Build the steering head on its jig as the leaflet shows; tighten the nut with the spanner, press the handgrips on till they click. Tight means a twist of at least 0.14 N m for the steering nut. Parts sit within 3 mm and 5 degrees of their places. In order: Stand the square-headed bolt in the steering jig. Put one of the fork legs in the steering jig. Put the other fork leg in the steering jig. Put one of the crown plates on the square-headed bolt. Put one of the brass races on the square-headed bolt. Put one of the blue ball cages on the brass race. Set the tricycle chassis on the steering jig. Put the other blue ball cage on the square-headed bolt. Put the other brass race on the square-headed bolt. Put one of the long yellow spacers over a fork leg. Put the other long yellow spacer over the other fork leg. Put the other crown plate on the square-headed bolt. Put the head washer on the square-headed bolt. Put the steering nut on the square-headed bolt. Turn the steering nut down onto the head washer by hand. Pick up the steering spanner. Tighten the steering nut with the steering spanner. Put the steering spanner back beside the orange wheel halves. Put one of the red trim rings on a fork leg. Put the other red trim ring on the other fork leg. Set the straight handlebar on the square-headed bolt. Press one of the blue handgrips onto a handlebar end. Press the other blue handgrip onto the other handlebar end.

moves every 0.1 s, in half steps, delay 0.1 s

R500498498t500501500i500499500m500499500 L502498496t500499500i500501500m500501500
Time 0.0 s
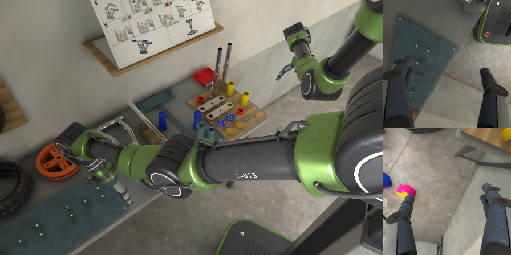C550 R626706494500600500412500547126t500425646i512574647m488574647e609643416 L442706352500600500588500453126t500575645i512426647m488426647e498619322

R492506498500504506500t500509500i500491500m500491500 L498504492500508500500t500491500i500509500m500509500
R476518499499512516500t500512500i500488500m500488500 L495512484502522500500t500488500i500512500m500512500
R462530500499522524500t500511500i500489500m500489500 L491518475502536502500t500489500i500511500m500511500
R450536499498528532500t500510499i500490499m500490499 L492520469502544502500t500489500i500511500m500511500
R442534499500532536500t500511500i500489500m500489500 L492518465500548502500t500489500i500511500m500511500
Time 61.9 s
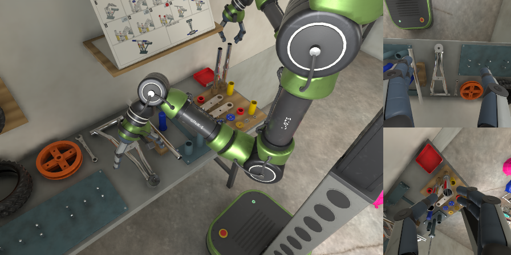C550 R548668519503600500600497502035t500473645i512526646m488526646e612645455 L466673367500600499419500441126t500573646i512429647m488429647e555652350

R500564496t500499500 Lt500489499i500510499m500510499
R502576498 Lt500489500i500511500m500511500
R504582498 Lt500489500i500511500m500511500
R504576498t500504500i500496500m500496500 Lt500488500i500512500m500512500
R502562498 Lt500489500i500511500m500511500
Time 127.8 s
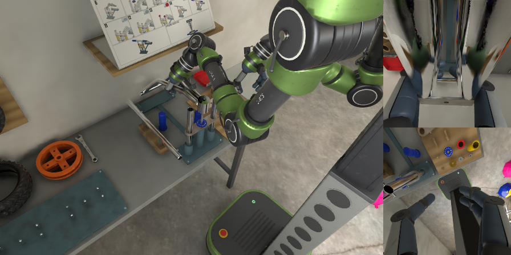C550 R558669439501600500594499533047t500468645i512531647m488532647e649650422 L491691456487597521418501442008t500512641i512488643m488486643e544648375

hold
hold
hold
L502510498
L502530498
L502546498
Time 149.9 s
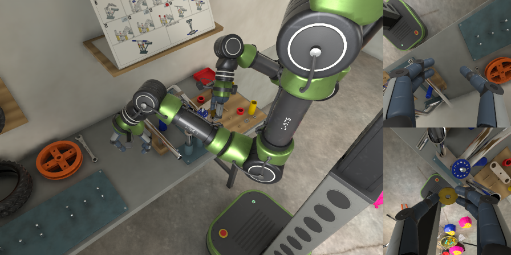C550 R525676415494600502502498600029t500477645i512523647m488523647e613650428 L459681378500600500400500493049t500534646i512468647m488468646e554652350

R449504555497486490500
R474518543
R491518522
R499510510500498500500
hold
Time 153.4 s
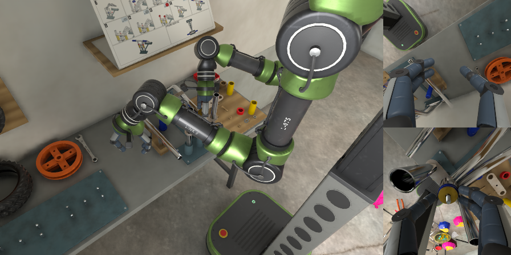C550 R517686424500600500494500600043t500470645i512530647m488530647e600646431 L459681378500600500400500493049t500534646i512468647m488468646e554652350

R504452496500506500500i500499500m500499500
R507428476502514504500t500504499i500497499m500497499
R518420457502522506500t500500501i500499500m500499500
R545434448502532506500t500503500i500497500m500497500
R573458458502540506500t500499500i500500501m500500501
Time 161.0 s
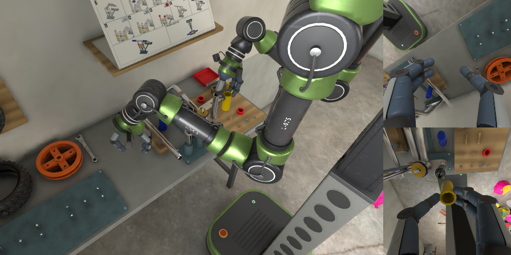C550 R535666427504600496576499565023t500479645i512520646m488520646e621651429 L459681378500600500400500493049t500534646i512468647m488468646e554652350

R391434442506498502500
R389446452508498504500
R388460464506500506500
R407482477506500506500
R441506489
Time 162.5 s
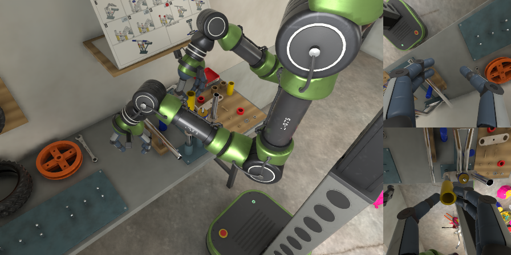C550 R504655415501600502575498566023t500479645i512520646m488520646e592642426 L459681378500600500400500493049t500534646i512468647m488468646e554652350

R504518500
hold
R502506500
hold
hold
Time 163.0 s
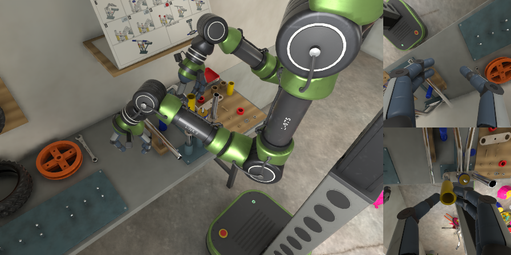C550 R504659415501600502575498566023t500479645i512520646m488520646e593643426 L459681378500600500400500493049t500534646i512468647m488468646e554652350

hold
hold
hold
R506498500
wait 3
R504516500
R504536500
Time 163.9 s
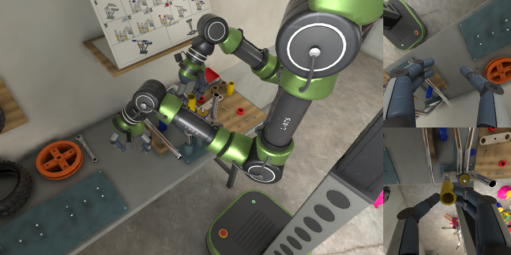C550 R505659415501600502575498566023t500479645i512520646m488520646e594643426 L459681378500600500400500493049t500534646i512468647m488468646e554652350

R504562500
R504580500
R504592500
R504594498
R504590498
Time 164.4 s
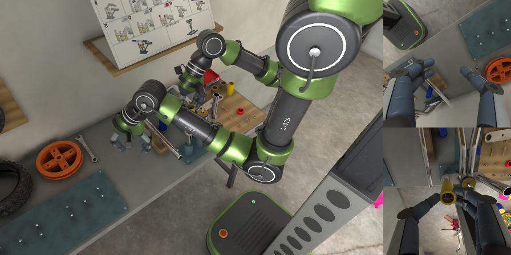C550 R505673415501600502575498566023t500479645i512520646m488520646e598645426 L459681378500600500400500493049t500534646i512468647m488468646e554652350

R504580498
R504562500
R504542500t500505499i500495498m500495499
R502522500t500502500i500498500m500498500
Rt500499500i500501500m500501500
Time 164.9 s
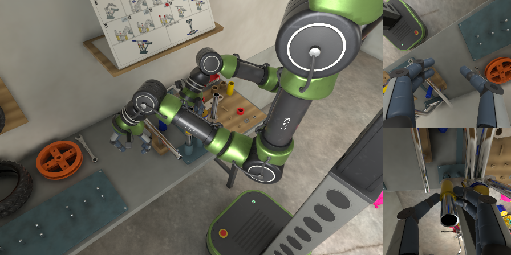C550 R505687415501600502575498566023t500479645i512520646m488520646e602647426 L459681378500600500400500493049t500534646i512468647m488468646e554652350

Rt500498500i500502500m500502500
R504500500t500497500i500504500m500504500
Rt500497500
Ri500503500
Ri500502500m500502500
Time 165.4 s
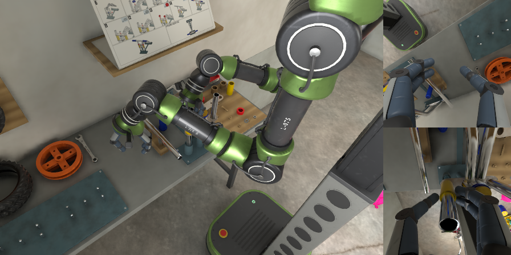C550 R505688415501600502575498566032t500475645i512524647m488524647e603647426 L459681378500600500400500493049t500534646i512468647m488468646e554652350

Rt500499500
Rt500499500
hold
Rt500499500
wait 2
R502474500
R502448500
R502412500
R504394506500502502500t500497500i500503500m500503500
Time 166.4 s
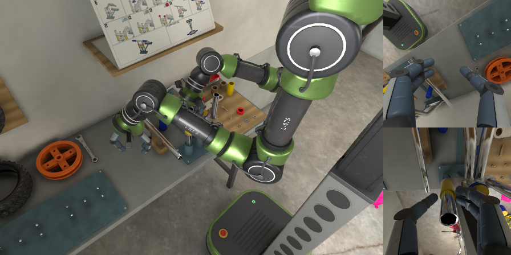C550 R505685415501600502575498566034t500473645i512525647m488525647e602647426 L459681378500600500400500493049t500534646i512468647m488468646e554652350

R508400533500508502500
R516424567500516502500t500498500
R531466596500520500500
R543502615500524500500
R555532619502524500500
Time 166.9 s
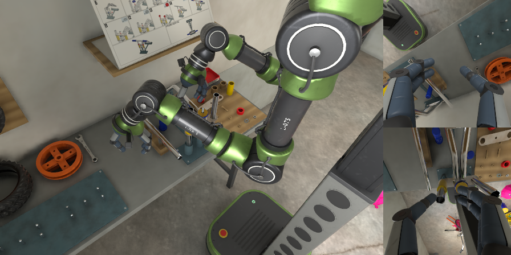C550 R506668423499600502579499561040t500471645i512528647m488528647e600646429 L459681378500600501400500493049t500534646i512468647m488468646e554652350

R563546618502522500500
R568556614502522500500
R568562610502520500500
R570566608502520498500
R570566608502518498500
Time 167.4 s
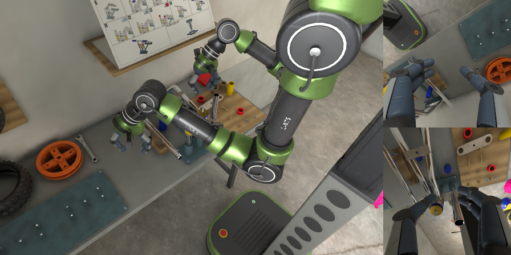C550 R518677447500600502588499548040t500471645i512528647m488528647e613649432 L459681378500600500400500493049t500534646i512468647m488468646e554652350

R570566606502518498500
R570566606502518500500
R572568604500518500500
R572566606500518500500
R574566604500518500500
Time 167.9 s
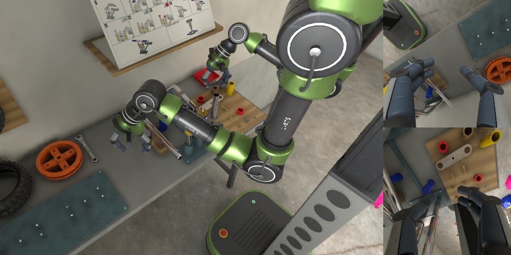C550 R532691469501600502593499536040t500471645i512528647m488528647e622651433 L459681378500600500400500493049t500534646i512468647m488468646e554652350

R572564606502516500500
R572562606500516500500
R572560608500516500500
R570554608500516502500
R564548602500516502500
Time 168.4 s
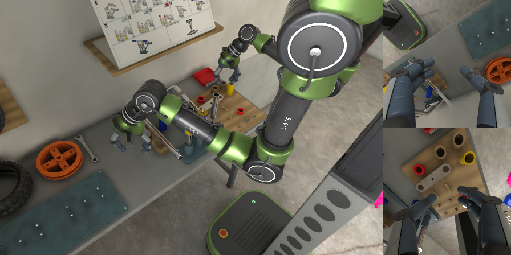C550 R546704491501600501597499525040t500471645i512528647m488528647e625651434 L459681378500600500400500493049t500534646i512468647m488468646e554652350

R551534583500512502500
R538524562500510500500
R524512537
hold
hold
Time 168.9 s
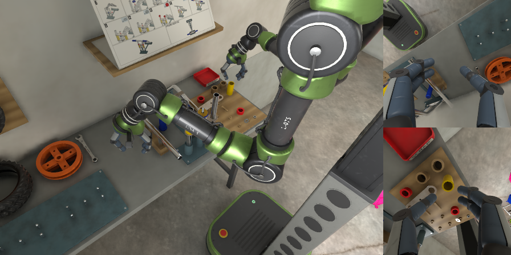C550 R556711507500600500599500516040t500471645i512528647m488528647e624650439 L460681378500600500400500493049t500534646i512468647m488468646e554652350

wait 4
R500500498
hold
hold
R500498498
hold
hold
hold
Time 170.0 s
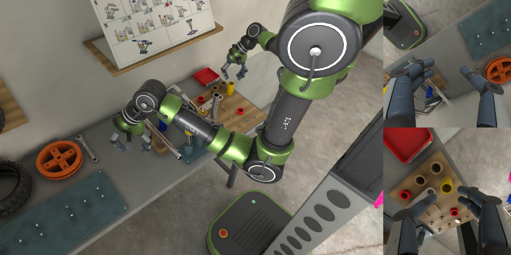C550 R556711507500600500599500516040t500471645i512528647m488528647e624650440 L459681378500600500400500493049t500534646i512468647m488468646e554652350

R500518498t500501500i500499500m500499500
R498536498
R498548498
R498546500t500504500i500496500m500496500
R500542500500500502500t500505500i500495500m500495500
R500534500i500495500m500495500
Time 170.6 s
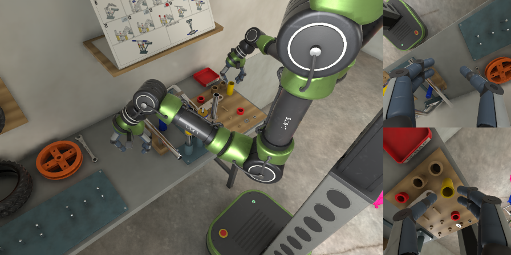C550 R556718507500600500599500516037t500472645i512527647m488527647e623650440 L459681378500600500400500493049t500534646i512468647m488468646e554652350

R502522498t500505500i500495500m500495500
R500512498500500500500t500505500i500495500m500495500
Rt500505500i500495500m500495500
Rt500501500i500499500m500499500
R502500498t500503499i500497499m500497499
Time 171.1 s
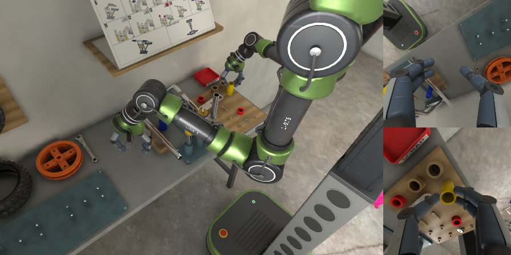C550 R556723507500600500599500516025t500479646i512521647m488520647e622650441 L460681378500600500400500493049t500534646i512468647m488468646e554652350

R502498498t500506498i500494498m500495498
R502490498t500509497i500492498m500493498
R502478498i500493498
R502470500t500509497i500492498m500493498
R502470500
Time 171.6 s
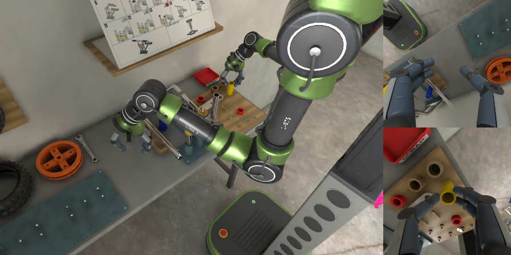C550 R556722507500600500599500516023t500480645i512520647m488520647e623650441 L459681378500600500400500493049t500534646i512468647m488468646e554652350

R502480500
hold
hold
hold
R495484484
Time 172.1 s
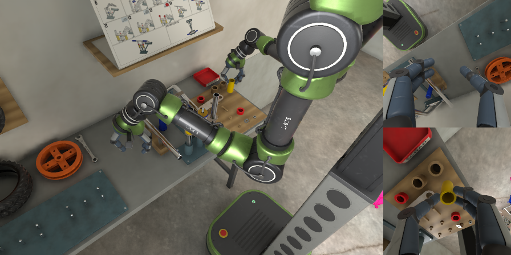C550 R556718507500600500599500516023t500480645i512520647m488520647e623650440 L459681378500600500400500493049t500534646i512468647m488468646e554652350

R486468463
R477444439
R473426420
R469412412
R467406408
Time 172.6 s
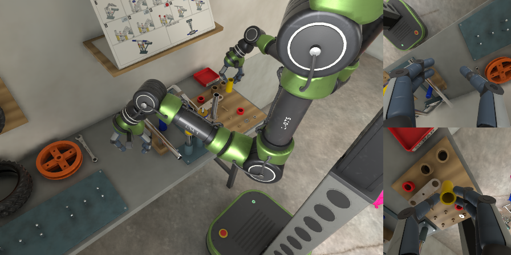C550 R552709498500600500599500516023t500480645i512520647m488520647e625651436 L459681378500600500400500493049t500534646i512468647m488468646e554652350

R467402408
R469400410
R469398410
R469398412500500500500
R469398412
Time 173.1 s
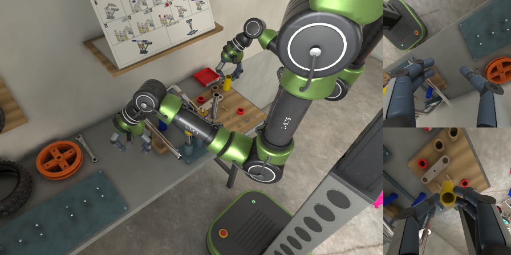C550 R545689480500600501599500516023t500480645i512520647m488520647e629651430 L459681378500600500400500493049t500534646i512468647m488468646e554652350

R471398412
R471398410
R469400408
R467404406500498500500
R467408404
